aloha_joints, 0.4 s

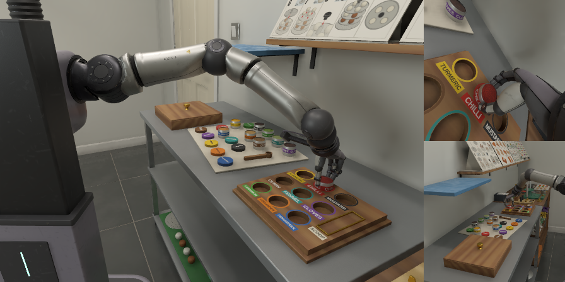R joints 149 72 -103 64 -84 58 81, 14 -727 48, -1 0 -100, 60 -80 0, 45, tips 13 9 104, 20 67 105, 5 67 105, -9 35 48. Torso joints 709. Base. Camera -619 -427 416, 92 1 -38, 1 -100 0
[2.593, 1.262, -1.803, 1.121, -1.464, 1.007, 1.422, 0.56, 0.013, 0.009, 0.104, 0.020, 0.067, 0.105, 0.005, 0.067, 0.105, -0.009, 0.035, 0.048, 0.709, 0.000, 0.000, 0.000]

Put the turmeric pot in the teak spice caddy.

[2.566, 1.148, -1.799, 1.217, -1.484, 1.031, 1.446, 0.71, 0.013, 0.004, 0.104, 0.020, 0.074, 0.105, 0.005, 0.074, 0.105, -0.009, 0.033, 0.054, 0.709, 0.000, 0.000, 0.000]
